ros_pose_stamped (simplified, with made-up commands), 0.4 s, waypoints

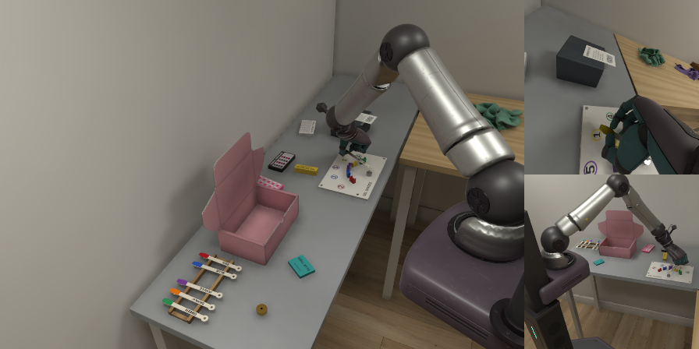R 600 -309 42, 20 -3 -98, -15 -99 0, 3, tips 18 34 107, 19 57 108, 6 45 62, -10 42 56, -22 42 51. Base. Camera -85 689 840, 60 -53 -59, -69 -72 -5
pose: {position: {x: 0.6002, y: -0.3090, z: 0.0417}, orientation: {x: 0.992, y: -0.073, z: 0.101, w: 0.006}}
gripper: {position: 0.0028}
thumb: {thumb_x: 0.0179, thumb_y: 0.0336, thumb_z: 0.1066}
index: {index_x: 0.0186, index_y: 0.0575, index_z: 0.1080}
middle: {middle_x: 0.0061, middle_y: 0.0452, middle_z: 0.0623}
ring: {ring_x: -0.0103, ring_y: 0.0421, ring_z: 0.0560}
little: {little_x: -0.0219, little_y: 0.0415, little_z: 0.0507}
base: {forward: 0.0000, left: 0.0000, turn_left: 0.000}

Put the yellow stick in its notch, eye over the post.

pose: {position: {x: 0.6005, y: -0.3094, z: 0.0363}, orientation: {x: 0.993, y: -0.072, z: 0.098, w: 0.008}}
gripper: {position: 0.0008}
thumb: {thumb_x: 0.0185, thumb_y: 0.0385, thumb_z: 0.1043}
index: {index_x: 0.0193, index_y: 0.0531, index_z: 0.1059}
ring: {ring_x: -0.0106, ring_y: 0.0423, ring_z: 0.0557}
little: {little_x: -0.0214, little_y: 0.0411, little_z: 0.0516}
base: {forward: -0.0007, left: -0.0002, turn_left: 0.000}
